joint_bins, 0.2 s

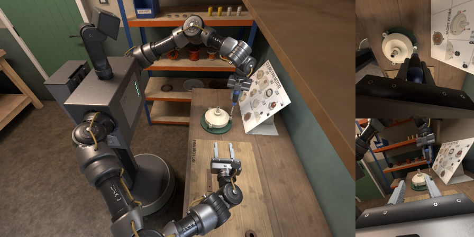R joints 73 53 -91 95 0 48 -108, 550 -149 1011, 0 100 -1, 100 0 0, 50. L joints 119 6 -134 65 -65 43 37, 645 175 1016, 0 0 -100, 94 -34 0, 29. Torso joints 681. Base. Camera 421 -573 1628, -10 68 -73, 99 10 -4

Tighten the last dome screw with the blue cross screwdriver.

128 128 128 129 128 128 128 117 127 129 131 128 124 125 45 0 128 128 128 128
